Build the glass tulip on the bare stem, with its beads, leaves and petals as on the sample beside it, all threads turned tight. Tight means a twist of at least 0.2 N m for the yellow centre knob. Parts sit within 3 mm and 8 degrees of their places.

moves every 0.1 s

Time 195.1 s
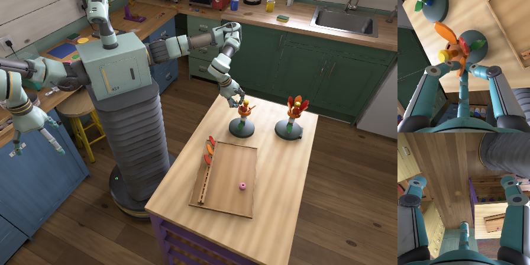C547 R366662391500600500587500549142t500418647i571541647m429541647e305601427 L544700488543590510470524408010t500512645i513492646m490495646e537641550

Lt500505501i503499500m495496501
Li500500501
Lt500501501
Li499501500
hold
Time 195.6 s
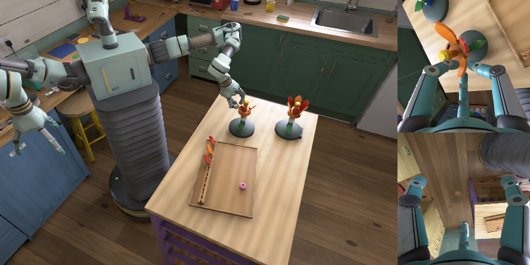C547 R366662391500600500587500549142t500418647i571541647m429541647e305601427 L544700488543590510470524408019t500517647i516491647m485491646e537641550

hold
L496493500
L492485499t500504500i503498500m496498500
L485474494
L478466487500501500500
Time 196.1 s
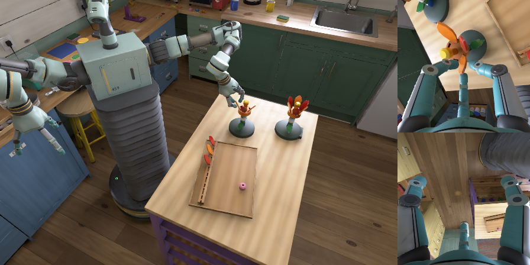C547 R366662392500600500587500549142t500418647i571541647m429541647e305601427 L542697488543590509470524408024t500520647i517490646m483490646e537639549

L469469473500503501500
L461478459500506501500
L456493448500509501500
L453505443500511501500
L453516441499512501500
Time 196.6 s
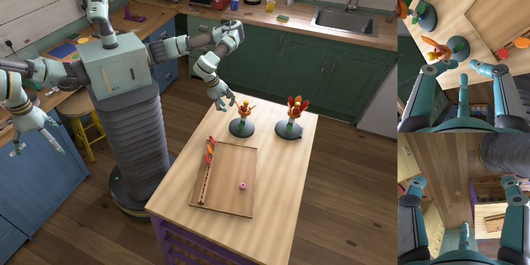C547 R366662391500600500587500549142t500418647i571541647m429541647e305601427 L527691470543590506461524411026t500521647i518490647m482489646e536631531

L454522441499513502500
L456528442499514502500
L458532443499514501500
L460537444498514501500
L462541445498513501500
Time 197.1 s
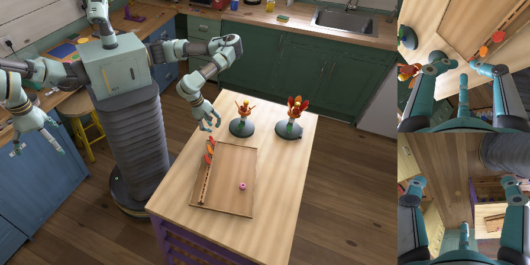C547 R366662391500600500587500549142t500418647i571541647m429541647e305601428 L511703448542590498446523419027t500521647i518490647m482489646e531634504

L467544449498512501500
L472545455498511500500
L480544466499508500500e486536463
L487539476499505500500
L493531485
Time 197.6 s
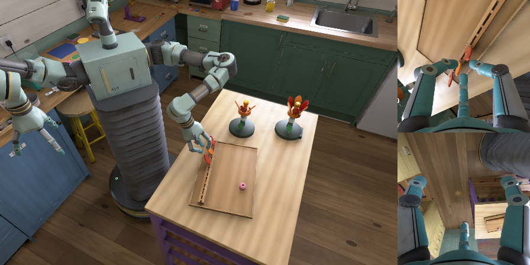C547 R366662391500600500587500549142t500418647i571541647m429541647e305601427 L502718433542591492437522425027t500521647i518490647m482489646e525645486

L497522491499502500500
hold
L500505499
hold
hold
hold
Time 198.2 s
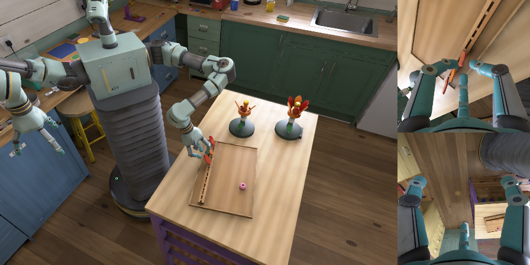C547 R366662391500600500587500549142t500418647i571541647m429541647e305601427 L501724430542591491436522426027t500521647i518490647m482489646e524650484

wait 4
L501499502
hold
hold
L503503501
L505508500499499501500
L508514500
L509517499
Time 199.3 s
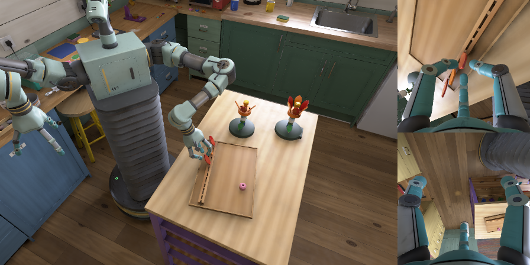C547 R366662391500600500587500549142t500418647i571541647m429541647e305601427 L503727430541591491437521426027t500521647i518490647m482489646e525652484

L509517500
L508515500
L505510500
hold
hold
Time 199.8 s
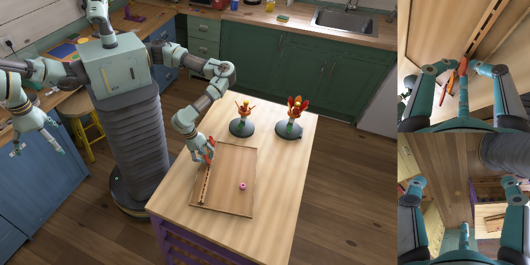C547 R366662391500600500587500549142t500418647i571541647m429541647e305601427 L505732429541591491437521425027t500521647i518490647m482489646e525655485

Lt500495500i496502500m503502500
Lm504502500
Lt500495500i496502500m504502500
Lt500495500i495503500m504502500
Lt500495500m504503500
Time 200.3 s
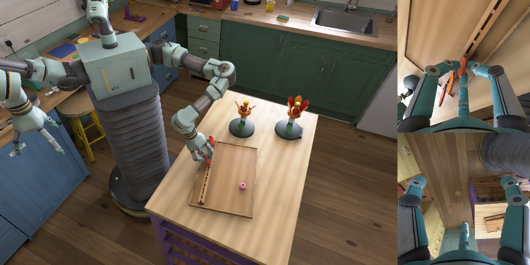C547 R366662391500600500587500549142t500418647i571541647m429541647e305601427 L505732429541591490437521425017t500515647i514492647m485491647e525656485

Lt500495500i495503500m504503500
Lt500495500i495503500m504503500
Li497502500m505502500
Lt500500499i500500499m505502500
Lm505503500
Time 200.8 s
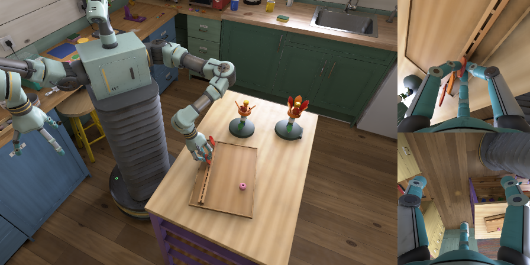C547 R366662391500600500587500549142t500418647i571541647m429541647e305601427 L505732429541591490437521425008t500511647i512493648m491495647e525655485

Lm506503499
Lt500495498i493504497m505503497
Lt500489495i485508492m512506491
Lt500484492i478512487m518509486
Lt500485492i478512486m519510486
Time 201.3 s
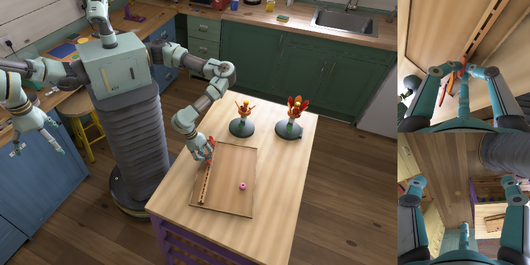C547 R366662391500600500587500549142t500418647i571541647m429541647e305601427 L505732429541591490437521425002t500508645i510494647m494498646e525656485

hold
hold
L500492502i479513486m518509487
L500485502
L502472504
L503462508
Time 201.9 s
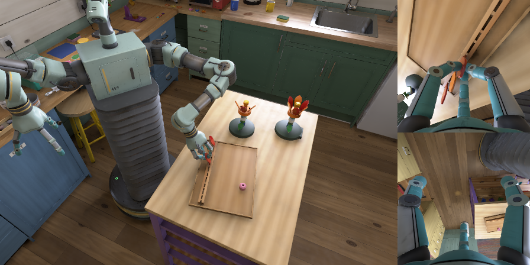C547 R366662391500600500587500549142t500418647i571541647m429541647e305601427 L505730429541591490437521425001t500507645i510494647m494498646e526653486

L509452518500501500500
L514446530500503500500
L521445541500506500500
L524446548500509500500
L527449552500512500500
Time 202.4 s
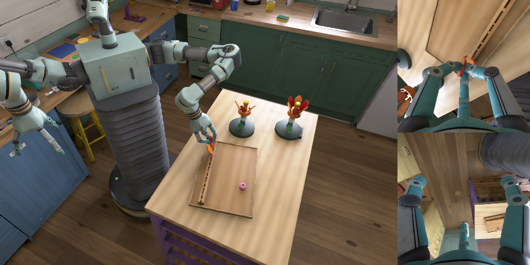C547 R366662391500600500587500549142t500418647i571541647m429541647e305601427 L511710440540591488433520429001t500507645i510494647m494498646e531640499

L528452555501514501500
L529454556500515500500
L529455557500515500500
L529457558500515500500
L529458559500515500500
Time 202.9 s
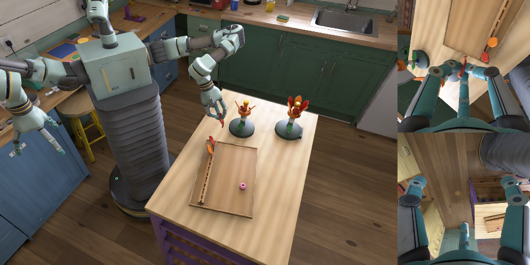C547 R366662391500600500587500549142t500418647i571541647m429541647e305601427 L521694458538591481422520441001t500507645i510494647m494498646e537634531

L528460561500515499500i479513485m518508487
L527461562500515499500
L527464563499515499500
L527467564499515499500
L528473563499515498500
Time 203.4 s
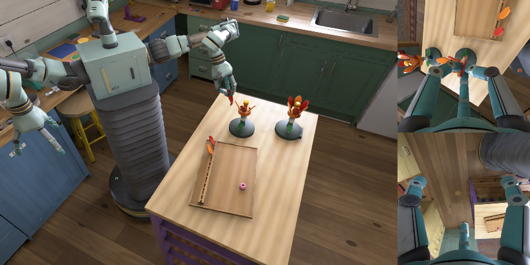C547 R366662392500600500587500549142t500418647i571541647m429541647e305601427 L533677483533590472411520459001t500507645i510494646m494498645e534643564

L528481561500514498500
L529499552500513498500m518507488
L528517540500512498500
L524534523500510498500e483543527
L520544509500508498500e486535519
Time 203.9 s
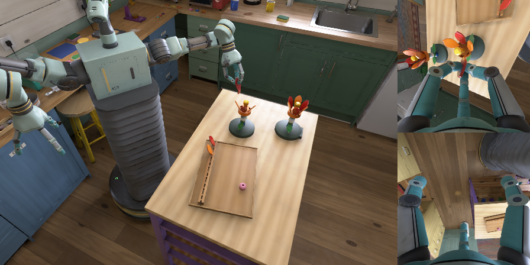C547 R366662392500600500587500549142t500418647i571541647m429541647e305601427 L544678501529589466406522475001t500507645i510494647m494498645e527662581

L514545500e490527512
L511540496500503499500e493519507
L507530496
L504521497
L502512499
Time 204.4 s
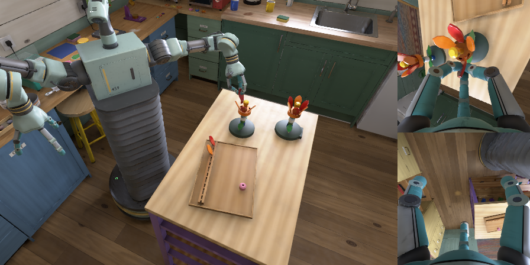C547 R366662391500600500587500549142t500418647i571541647m429541647e305601427 L549693501529589465405523479001t500507645i510494647m494498645e524670585

hold
hold
hold
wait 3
Li478513485m518506489
hold
